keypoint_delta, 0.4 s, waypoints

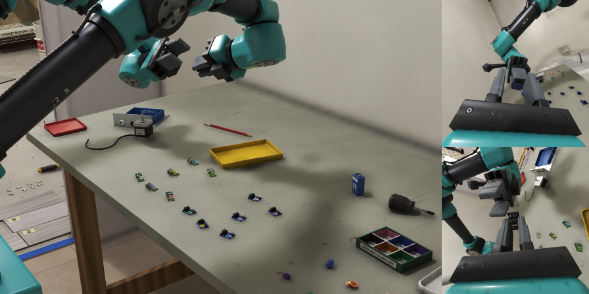R -61 405 1499, -75 35 57, 58 76 29, 14. L -119 381 1542, 62 -39 -68, -42 58 -70, 36. Camera 660, -2 38 93, 100 4 0

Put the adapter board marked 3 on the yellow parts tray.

R506506521531577482522553467 L485509516484523471518477528
